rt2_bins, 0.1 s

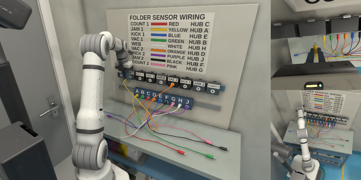R 594 240 264, 20 2 -98, 9 -100 -1, 13. Base. Camera -228 -434 671, 73 53 -43, 58 -82 -3

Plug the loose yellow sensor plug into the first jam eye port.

0 129 129 128 128 128 128 255 128 128 128
